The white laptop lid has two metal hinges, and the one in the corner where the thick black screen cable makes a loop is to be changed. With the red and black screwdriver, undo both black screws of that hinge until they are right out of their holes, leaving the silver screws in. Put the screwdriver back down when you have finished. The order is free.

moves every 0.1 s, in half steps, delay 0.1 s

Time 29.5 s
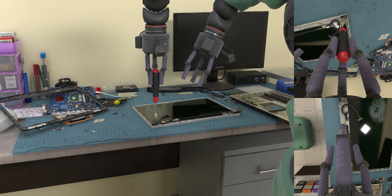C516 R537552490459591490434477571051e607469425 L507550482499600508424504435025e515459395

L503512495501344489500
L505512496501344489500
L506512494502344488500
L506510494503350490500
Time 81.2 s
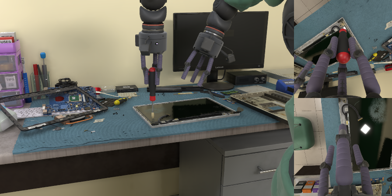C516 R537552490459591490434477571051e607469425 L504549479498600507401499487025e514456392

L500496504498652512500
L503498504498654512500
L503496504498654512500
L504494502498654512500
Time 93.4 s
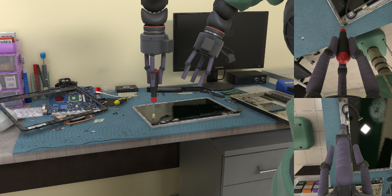C516 R537552490459591490434477571051e607469425 L506550480498600508594499534025e516461393

L495512497503356490500
L495512497503350490500
L496512495504348488500
L497512494504346488500
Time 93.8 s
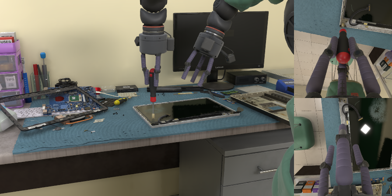C516 R537552490459591490434477571051e607469425 L505550481498600507547494588025e516463393

L497512494503346490500
L498512492503346490500e504522500
L498512492503346490500
L499512490503346490500
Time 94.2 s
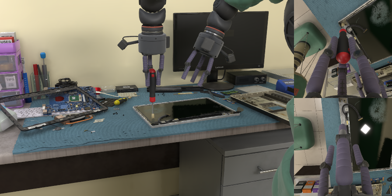C516 R537552490459591490434477571051e607469425 L504550480499600508466492594025e516463392

L499512490503346490500
L501512489501346489500
L503512490501346489500
L505512491501346489500
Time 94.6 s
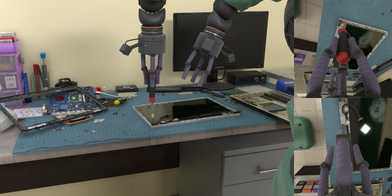C516 R537552490459591490434477571051e607469425 L504550479499600508407496537025e516464391

L505512491501346489500
L507512492501346489500
L508504493502348488500e508522502
L508504493502348488500
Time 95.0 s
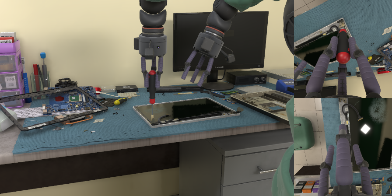C516 R537552490459591490434477571051e607469425 L504551479498600508411502455025e517465390

L509504496502348488500
L508504498500346487500
L508504498500346487500
L507504499501346485500
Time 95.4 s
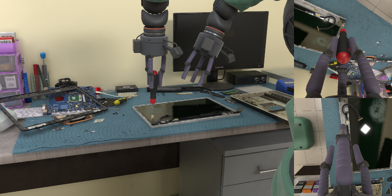C516 R537552490459591490434477571051e607469425 L505551479497600509474508404025e518467389

L507502499501348485500
L507494499500356487500e508524511
L504484500501370485500
L492476498502410480500
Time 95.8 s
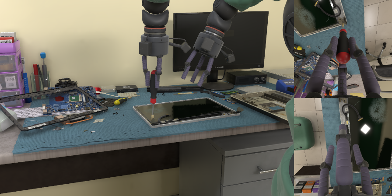C516 R537552490459591490434477571051e607469425 L506551479497600508555508417025e519469390

L478472495506454472500
L454480489513488459500
L437494482519504449500
L428508477524510443500
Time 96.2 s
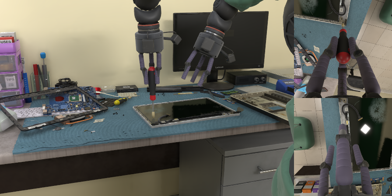C516 R537552490459591490434477571051e607469425 L503548479508599511582500442025e516469388

L426516478526512439500
L427526479528512440500
L430534478530512441500
L438542480529512443500
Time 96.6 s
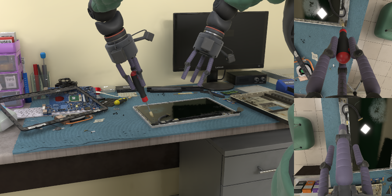C516 R537552490459591490434477571051e607469425 L491551476540589521575481437025e501474384

L443546483528510445500
L453548486524508452500e441634513
L461546488523508458500e451632515
L476534489516506470500
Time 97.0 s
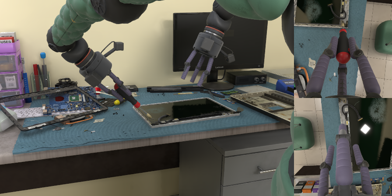C516 R537552490459591491434477571051e607469425 L481559473566569529563470429025e489492385

L489518492
hold
hold
hold
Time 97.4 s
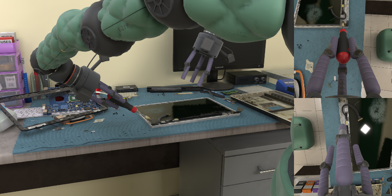C516 R537552490459591490434477571051e607468425 L478564472575557532557467425025e485504386

hold
hold
hold
L505494496
L507494495
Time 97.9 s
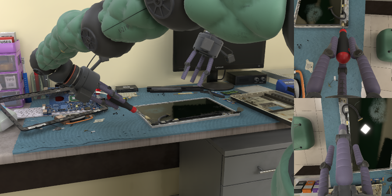C516 R537552490459591490434477571051e607469425 L477564472575557532557467425025e485505386

hold
hold
hold
L504496497
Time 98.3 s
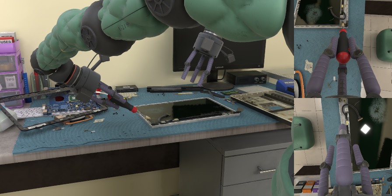C516 R537552490459591490434477571051e607469425 L478564472575557532557467425025e485504386

L505500498
L508506502
L510506503
L509506500
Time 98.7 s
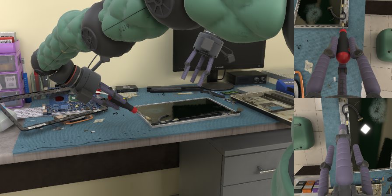C516 R537552490459591490434477571051e607469425 L478564473575557532557467425025e485505387

hold
hold
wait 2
L508496498
L510496499
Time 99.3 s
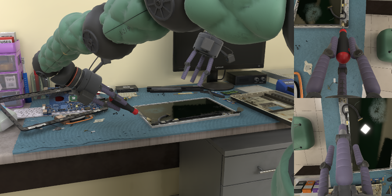C516 R537552490459591490434477571051e607469425 L479566473575557532557467425025e485506387

L512494499
hold
L508492498
L508492498501500498500
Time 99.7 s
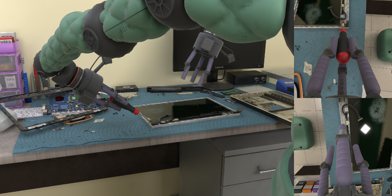C516 R537552490459591490434477571051e607469425 L479566473575558532557467425025e486505387

L511492497
L513492498
L514494499
L514494499502500496500
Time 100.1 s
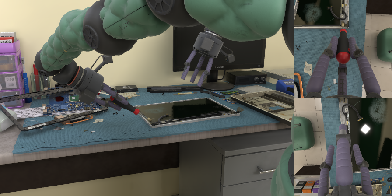C516 R537552490459591490434477571051e607469425 L480565473575558532558467425025e486504387

L510490499
L503486495
L494480490
L483482482
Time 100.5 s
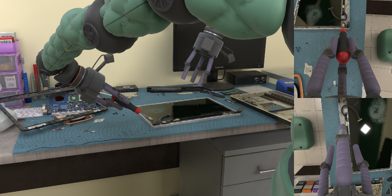C516 R537552490459591490434477571051e607469425 L481565474575558532557467425025e486503387

L479486480
L480494478
L488498484
hold
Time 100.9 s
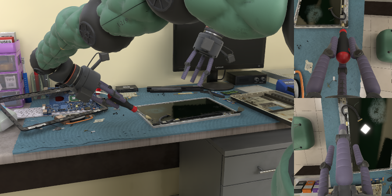C516 R537552490459591490434477571051e607469425 L478563471576557532557467425025e484502385

hold
hold
hold
L506502494
L508508493
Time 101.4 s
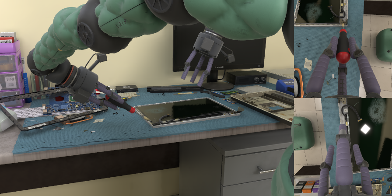C516 R537552490459591490434477571051e607469425 L477563470575557532557467425025e484503385

L509510491
L507506495
hold
hold
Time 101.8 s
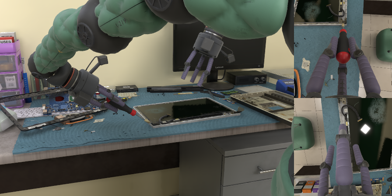C516 R537552490459591490434477571051e607469425 L477565470575557532557467425025e484503385

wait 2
L508496498
L512496499
L513494500
hold
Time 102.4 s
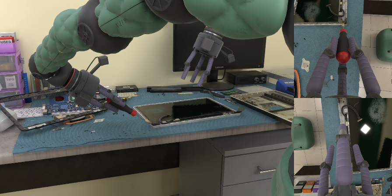C516 R537552490459591490434477571051e607469425 L478566470575557532557467425025e484503385

L508492498
L508492498
L508494498
L509494500
